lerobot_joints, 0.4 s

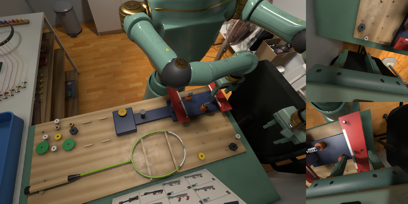R joints 101 -7 -99 93 -120 96 -107, 370 113 124, 0 1 -100, 4 100 1, 66. L joints 105 22 -94 62 129 -109 -15, 626 167 192, 0 0 -100, -100 1 0, 53. Torso joints 263. Base. Camera 658 -339 733, -46 16 -87, 28 96 3
{"right_j1.pos": 101.2, "right_j2.pos": -7.3, "right_j3.pos": -99.1, "right_j4.pos": 93.4, "right_j5.pos": -119.7, "right_j6.pos": 96.5, "right_j7.pos": -106.5, "right_grip.pos": 60, "left_j1.pos": 105.1, "left_j2.pos": 21.9, "left_j3.pos": -94.3, "left_j4.pos": 62.4, "left_j5.pos": 129.4, "left_j6.pos": -108.6, "left_j7.pos": -15.2, "left_grip.pos": 48, "t1.pos": 263.0, "forward.pos": 0.0, "left.pos": 0.0, "turn_left.pos": 0.0}

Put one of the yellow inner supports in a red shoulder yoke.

{"right_j1.pos": 102.6, "right_j2.pos": 2.9, "right_j3.pos": -98.9, "right_j4.pos": 90.0, "right_j5.pos": -117.8, "right_j6.pos": 96.9, "right_j7.pos": -104.8, "right_grip.pos": 42, "left_j1.pos": 105.1, "left_j2.pos": 21.9, "left_j3.pos": -94.3, "left_j4.pos": 62.4, "left_j5.pos": 129.4, "left_j6.pos": -108.6, "left_j7.pos": -15.2, "left_grip.pos": 48, "t1.pos": 263.0, "forward.pos": -0.1, "left.pos": 0.1, "turn_left.pos": 0.0}
